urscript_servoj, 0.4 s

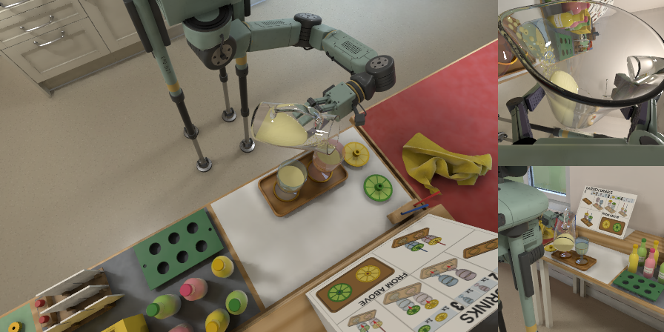R joints -99 70 71 111 32 86 -21, 565 107 243, 10 -96 -25, -7 -26 96, 107. Torso joints 604. Base. Camera 841 -172 905, -34 15 -93, 44 90 -1
servoj([-1.7289, 1.2162, 1.2467, 1.9377, 0.5546, 1.4942, -0.3582])
rq_move(27)
set_torso([0.604])
set_base([0.000, 0.000, 0.0000])

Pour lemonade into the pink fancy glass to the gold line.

servoj([-1.6276, 1.2838, 1.1257, 1.8614, 0.5708, 1.5068, -0.2558])
rq_move(64)
